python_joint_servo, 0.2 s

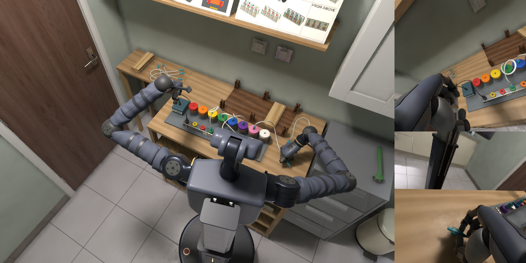R joints 56 59 -68 91 110 -92 -89, 409 -296 886, -15 -8 -99, -51 86 0, 0, tips 18 35 105, 19 57 107, 7 43 70, -10 40 62, -21 39 56. L joints 126 76 -83 121 93 -96 45, 421 321 1251, 0 1 -100, -100 0 0, 15, tips 17 -26 106, 17 -68 108, 7 -44 74, -10 -41 66, -21 -39 60. Torso joints 721. Base. Camera -403 -20 2204, 56 17 -81, 26 -97 -3
right.servo_j([0.969, 1.031, -1.185, 1.590, 1.918, -1.604, -1.561])
right.gripper.move(0.000)
right.move_thumb(0.018, 0.035, 0.105)
right.move_index(0.019, 0.057, 0.107)
right.move_middle(0.007, 0.043, 0.070)
right.move_ring(-0.010, 0.040, 0.062)
right.move_little(-0.021, 0.039, 0.056)
left.servo_j([2.197, 1.322, -1.441, 2.110, 1.619, -1.673, 0.787])
left.gripper.move(0.015)
left.move_thumb(0.017, -0.026, 0.106)
left.move_index(0.017, -0.068, 0.108)
left.move_middle(0.007, -0.044, 0.074)
left.move_ring(-0.010, -0.041, 0.066)
left.move_little(-0.021, -0.039, 0.060)
torso.move(0.721)
base.move(0.000, 0.000, 0.000)

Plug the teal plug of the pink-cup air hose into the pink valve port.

right.servo_j([0.989, 1.088, -1.139, 1.740, 1.950, -1.498, -1.496])
right.move_thumb(0.020, 0.051, 0.097)
right.move_index(0.022, 0.042, 0.098)
right.move_middle(0.007, 0.043, 0.067)
right.move_ring(-0.010, 0.040, 0.059)
right.move_little(-0.021, 0.039, 0.054)
left.servo_j([2.196, 1.323, -1.441, 2.111, 1.618, -1.672, 0.787])
left.move_index(0.016, -0.068, 0.108)
left.move_ring(-0.010, -0.040, 0.066)
left.move_little(-0.021, -0.039, 0.059)
